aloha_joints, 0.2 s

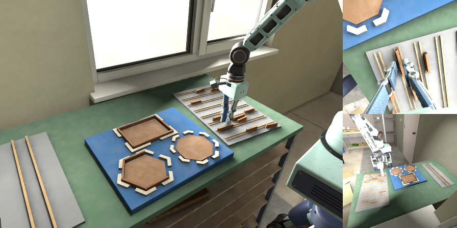R joints 41 45 36 117 -49 33 -47, 449 -82 64, 1 0 -100, 98 -22 1, 17. Torso joints 413. Base. Camera -1 645 620, 61 -57 -55, -66 -75 4
[0.720, 0.786, 0.631, 2.049, -0.855, 0.580, -0.828, 0.12, 0.413, 0.000, 0.000, 0.000]

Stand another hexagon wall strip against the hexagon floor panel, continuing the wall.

[0.723, 0.792, 0.625, 2.042, -0.857, 0.587, -0.838, 0.12, 0.413, 0.000, 0.000, 0.000]
